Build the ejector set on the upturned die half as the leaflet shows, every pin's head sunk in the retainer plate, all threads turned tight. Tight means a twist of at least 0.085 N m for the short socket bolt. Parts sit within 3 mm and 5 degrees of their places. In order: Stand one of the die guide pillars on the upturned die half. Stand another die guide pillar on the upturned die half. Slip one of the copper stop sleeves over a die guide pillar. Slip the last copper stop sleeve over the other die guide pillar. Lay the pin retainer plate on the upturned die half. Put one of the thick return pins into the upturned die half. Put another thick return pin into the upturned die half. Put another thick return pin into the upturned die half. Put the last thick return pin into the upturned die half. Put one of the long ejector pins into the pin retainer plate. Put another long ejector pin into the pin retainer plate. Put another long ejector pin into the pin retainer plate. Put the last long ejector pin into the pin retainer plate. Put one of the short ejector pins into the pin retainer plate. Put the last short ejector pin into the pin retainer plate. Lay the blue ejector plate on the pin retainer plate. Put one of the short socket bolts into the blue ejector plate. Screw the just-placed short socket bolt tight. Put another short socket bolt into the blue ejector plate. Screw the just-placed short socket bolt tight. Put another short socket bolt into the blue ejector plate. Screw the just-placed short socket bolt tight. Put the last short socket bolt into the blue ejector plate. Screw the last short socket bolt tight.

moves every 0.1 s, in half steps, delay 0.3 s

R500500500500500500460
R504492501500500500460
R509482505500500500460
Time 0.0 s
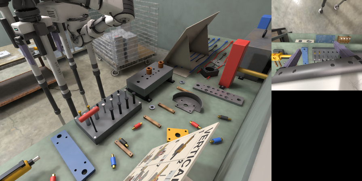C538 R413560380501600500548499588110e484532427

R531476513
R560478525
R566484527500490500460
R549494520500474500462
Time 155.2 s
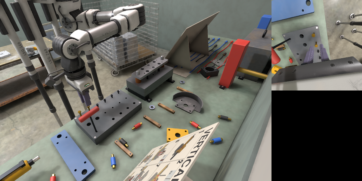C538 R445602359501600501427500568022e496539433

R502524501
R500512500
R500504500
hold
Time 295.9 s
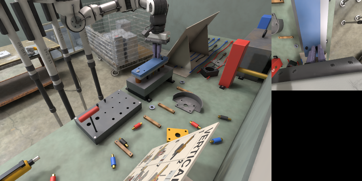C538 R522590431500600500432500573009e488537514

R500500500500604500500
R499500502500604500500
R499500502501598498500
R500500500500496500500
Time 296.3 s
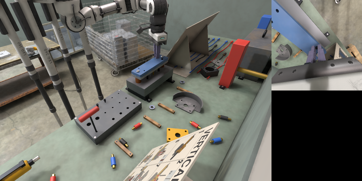C538 R522590430501600500498500600009e488539514

hold
hold
hold
hold
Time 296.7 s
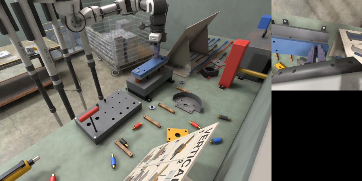C538 R522590430500600500517500599008e488539514

R500500500500500500510
R500500500500500500507
hold
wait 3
R498486499
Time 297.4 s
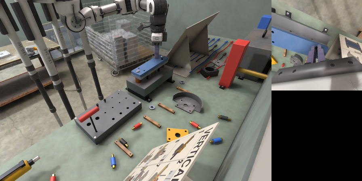C538 R522590430500600500514500599015e488539514

R494472495500500500506
R472468474500498500500
R451474456500496500500
R449484454500484500500
R457494464500468500500
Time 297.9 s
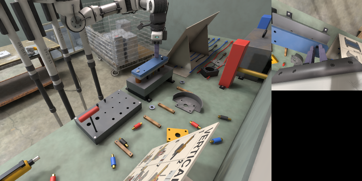C538 R520586429500600500513500599015e488537513

R448504456500460500500
R431510439500460500500
R419510426502462501500
R414510425500460503500
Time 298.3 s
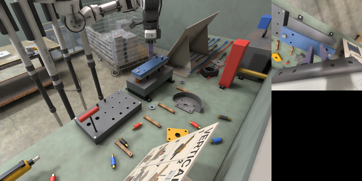C538 R511584421501600500499500600021e491534508

R414510425499460502500
R417510427500460500500
R428508436500460500500
R440508447500460500500e513492438
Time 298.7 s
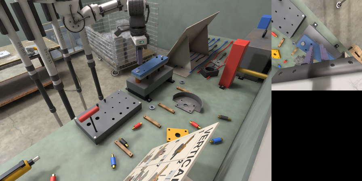C538 R493586404501600501468500595021e496530494

R451510456499460502500
R454510458499460502500
R456510460500460500500
R456514460500462500500
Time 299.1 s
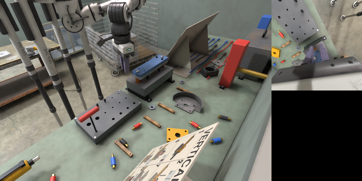C538 R481588394501600501446500584021e499528480

R443524449500474500500
R433538440500488500500
R434556442
R448568453
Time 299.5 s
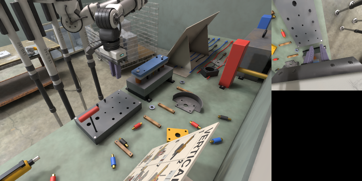C538 R472591385501600501425500567021e499526468

R471560473499500502500
R488542490
R498520499
R500508500
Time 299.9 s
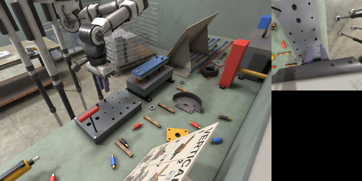C538 R459604374501600502424500565021e499531452

hold
hold
R502510501
R503522500
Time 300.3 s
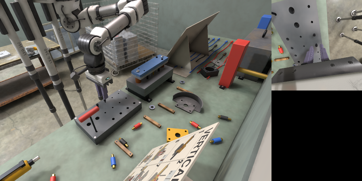C538 R459606374501600501424500565021e500532452

R503526500
R503522500
R502514501
hold
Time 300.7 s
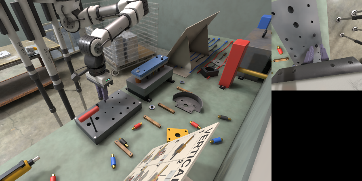C538 R459610374501600501424500565021e500534452

hold
R500500500500500500479
hold
hold
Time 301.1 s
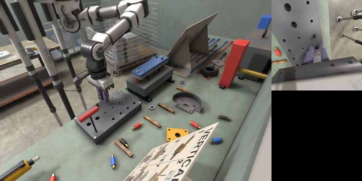C538 R460612374501600501424500565021e500535452

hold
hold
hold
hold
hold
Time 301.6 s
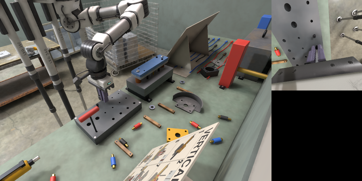C538 R460612374501600501424500565009e500535452

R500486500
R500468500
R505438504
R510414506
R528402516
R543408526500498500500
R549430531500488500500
